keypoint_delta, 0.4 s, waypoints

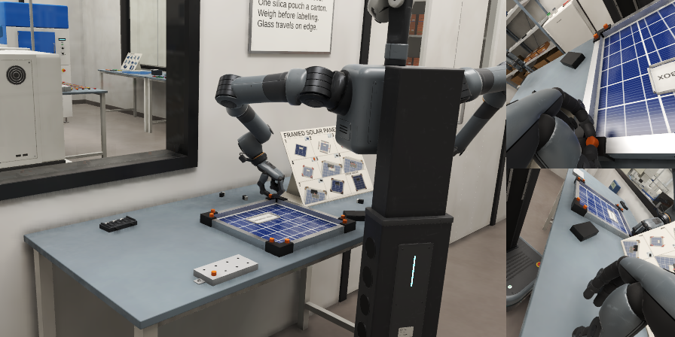R 646 544 1974, 0 100 0, -95 0 -32, 39, tips 17 19 124, 26 75 125, 6 74 125, -13 40 66. L 94 587 1920, -1 100 0, -96 -1 28, 2, tips 17 -31 107, 25 -56 109, 6 -45 64, -13 -42 57. Base. Camera 620, 1 24 97, 100 -4 0

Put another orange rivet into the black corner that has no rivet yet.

R500500500504500501496500498t500500500i500500500m500500500r500500500 L500500500496501502504501499t500502500i500499500m500500500r500501500 B500500500
